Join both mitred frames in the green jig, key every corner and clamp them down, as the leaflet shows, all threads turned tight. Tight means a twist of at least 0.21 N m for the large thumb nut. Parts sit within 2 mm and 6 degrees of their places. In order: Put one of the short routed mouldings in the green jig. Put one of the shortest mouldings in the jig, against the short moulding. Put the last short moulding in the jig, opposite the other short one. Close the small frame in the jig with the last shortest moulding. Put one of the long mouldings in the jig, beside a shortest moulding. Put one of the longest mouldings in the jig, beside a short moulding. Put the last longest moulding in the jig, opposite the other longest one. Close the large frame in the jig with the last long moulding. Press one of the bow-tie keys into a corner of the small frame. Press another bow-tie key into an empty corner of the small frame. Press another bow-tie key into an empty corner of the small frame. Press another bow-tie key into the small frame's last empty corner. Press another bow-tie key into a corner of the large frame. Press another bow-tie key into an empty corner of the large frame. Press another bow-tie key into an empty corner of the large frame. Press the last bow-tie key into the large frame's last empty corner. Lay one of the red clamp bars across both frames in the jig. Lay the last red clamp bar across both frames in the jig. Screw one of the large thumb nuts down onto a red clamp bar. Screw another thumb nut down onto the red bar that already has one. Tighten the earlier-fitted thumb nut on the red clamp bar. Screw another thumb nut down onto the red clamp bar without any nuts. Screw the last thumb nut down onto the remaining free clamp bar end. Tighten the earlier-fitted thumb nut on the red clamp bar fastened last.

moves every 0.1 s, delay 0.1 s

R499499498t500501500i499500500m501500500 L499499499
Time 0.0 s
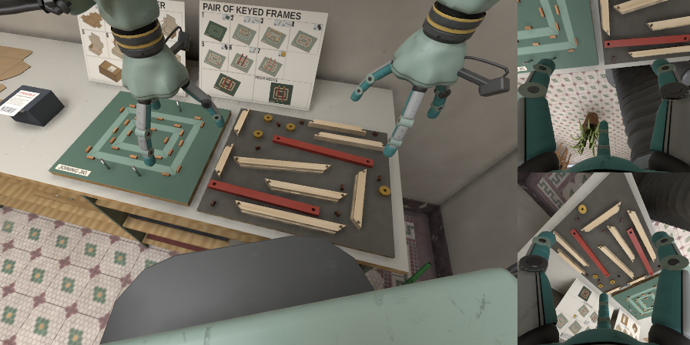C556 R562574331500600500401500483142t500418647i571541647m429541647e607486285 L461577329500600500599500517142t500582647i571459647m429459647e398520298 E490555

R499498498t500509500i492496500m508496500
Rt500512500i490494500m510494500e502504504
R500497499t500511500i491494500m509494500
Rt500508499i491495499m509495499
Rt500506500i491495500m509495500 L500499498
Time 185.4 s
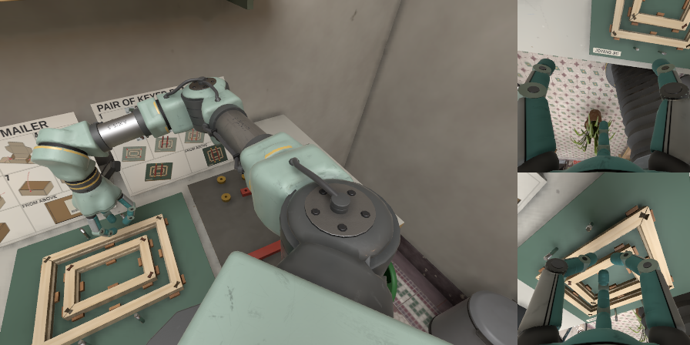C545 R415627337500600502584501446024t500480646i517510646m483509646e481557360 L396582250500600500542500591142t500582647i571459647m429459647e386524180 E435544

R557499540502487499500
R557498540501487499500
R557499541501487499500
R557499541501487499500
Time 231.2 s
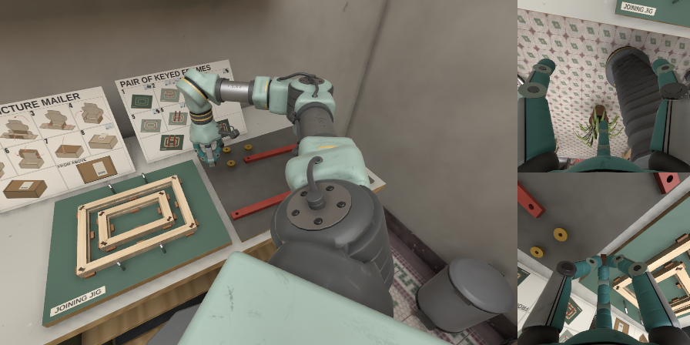C545 R457624389503600499429501430002t500490647i509505647m494503646e522562367 L396582250500600500542500591142t500582647i571459647m429459647e386524180 E435544

R432500495500499499500i492490494m504498497
R437502495
R444505496
R459510496
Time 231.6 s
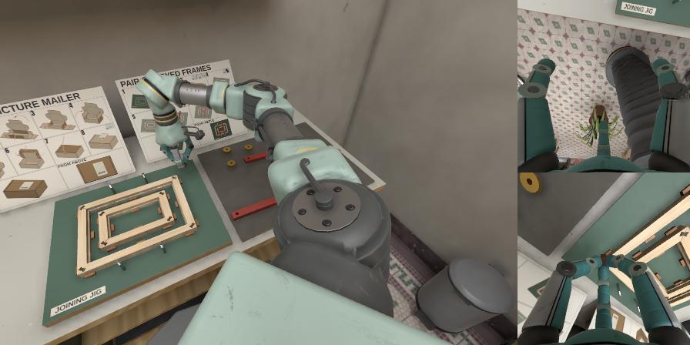C545 R435625388504600498430502429002t500490647i509505647m494503646e499565365 L396582250500600500542500591142t500582647i571459647m429459647e386524180 E435544

R474513497
R487510498
R494505498
R498501499m503498498
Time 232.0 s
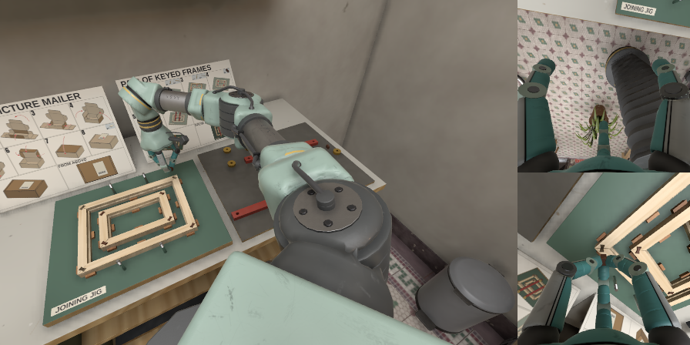C545 R428629388504600499430502429002t500490647i509505647m494503646e491567362 L396582250500600500542500591142t500582647i571459647m429459647e387524180 E435544

hold
hold
hold
hold
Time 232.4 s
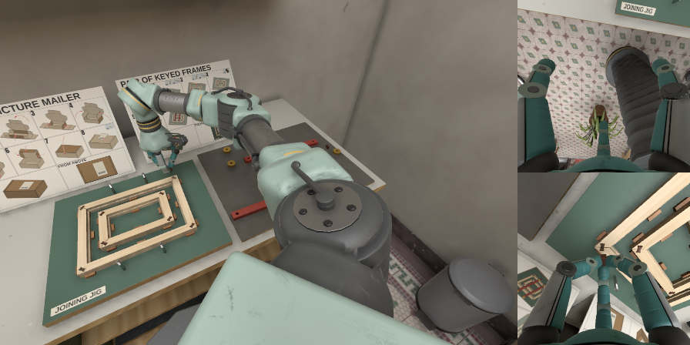C545 R427629388504600499430502429002t500490647i509505647m494503646e491567362 L396582250500600500542500591142t500582647i571459647m429459647e386524180 E435544

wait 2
R503505499
R504512499499501499500
R504517500499502498500
R503517499499502498500
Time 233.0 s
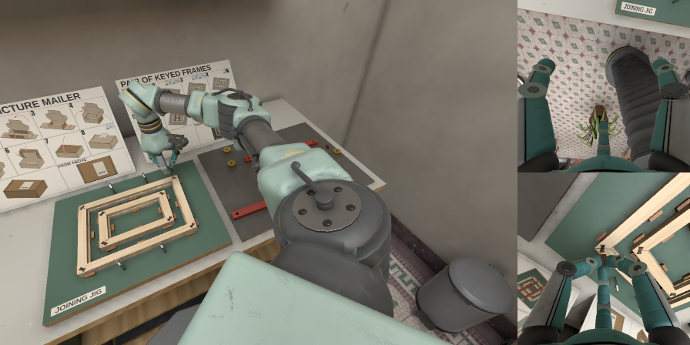C545 R428632388504600498429502429002t500490647i509505647m494503646e490569361 L396582250500600500542500591142t500582647i571459647m429459647e386524180 E435544

R503511499
R503506499t501509496m502498499
hold
hold
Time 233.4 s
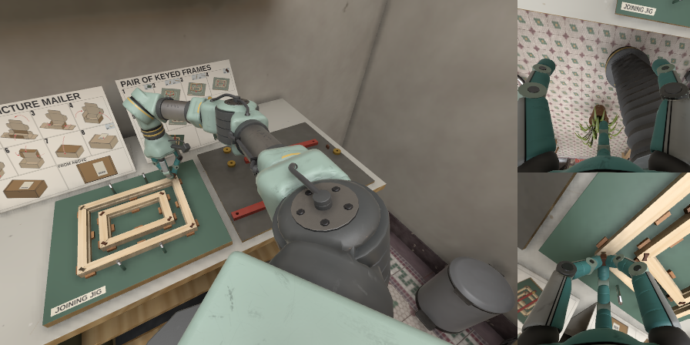C545 R429636388506600497428502430002t500490647i509505647m494503646e490570361 L396582250500600500542500591142t500582647i571459647m429459647e387524180 E435544

hold
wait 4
R500499498
R500501498499500500500
R500502497499498500500
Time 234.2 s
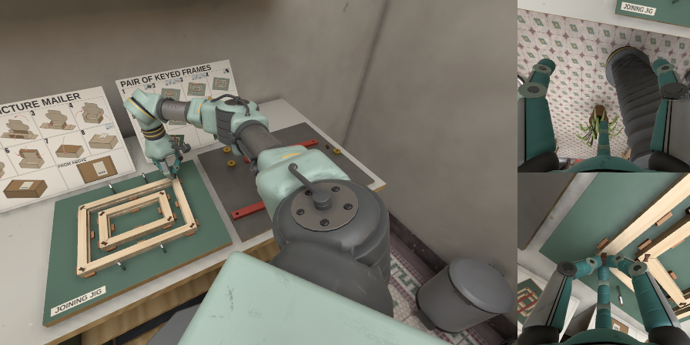C545 R428637388506600497428502430002t500490647i509505647m493503646e489570361 L396582250500600500542500591142t500582647i571459647m429459647e386524180 E435544

hold
R500500499500501500500
R501499501501505500500
R502499500501502500500
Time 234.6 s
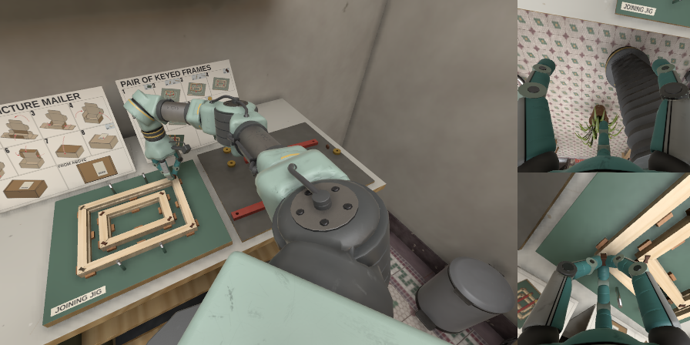C545 R428637388506600496429502430002t500490647i509505647m493503646e489571360 L396582250500600500542500591142t500582647i571459647m429459647e386524180 E435544

R502499498500497500500
R501499498500499500500
R499499498500504500500
R499499498500504500500
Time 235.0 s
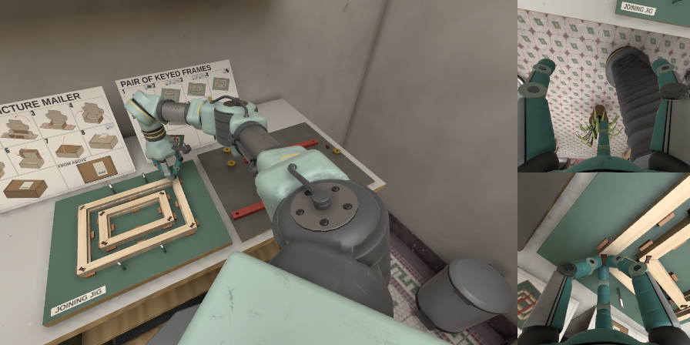C545 R428638389506600497428502430002t500490647i509505647m493503646e489571360 L396582250500600500542500591142t500582647i571459647m429459647e386524180 E435544

R501500498500500500500
R502500498500497500500
hold
hold
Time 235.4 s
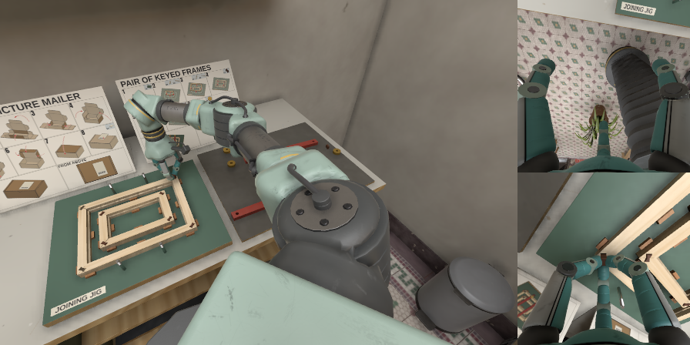C545 R428638389506600496428502431002t500490647i508505647m493503646e489571360 L396582250500600500542500591142t500582647i571459647m429459647e386524180 E435544

hold
hold
R501499498t500505498i496495497m501499499
R501498498t500499500i499500500m501500500
Rt500498500i501501500m499501500
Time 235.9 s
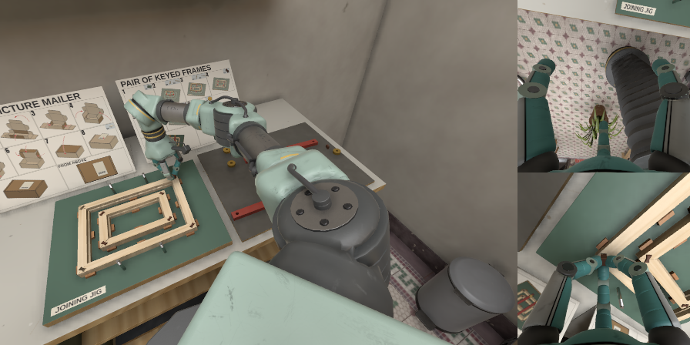C545 R428638389506600497428502431003t500489647i508506647m493504646e489571360 L396582250500600500542500591142t500582647i571459647m429459647e386524180 E435544

R501497498t500497500i503501500m497501500
R503492498501500501500t500497500i504502500m496502500
R506487497t500493499i508504499m492505500
R513486495502500504500m492505501
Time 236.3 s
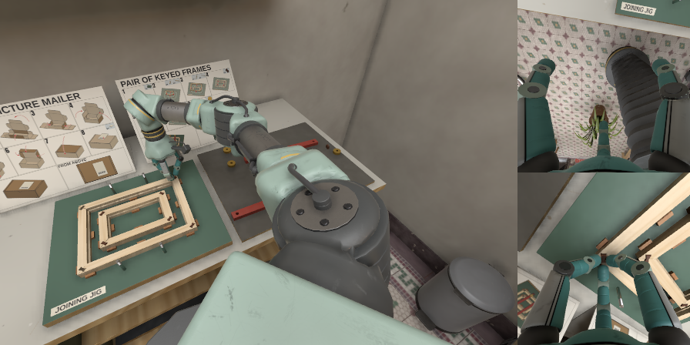C545 R429636388506600497428502431012t500485647i512508647m489506646e490570361 L396582250500600500542500591142t500582647i571459647m429459647e387524180 E435544

R520489493503500505500i505502500
R519496493502500505500t500498500
R513500495m499501500
R506505497
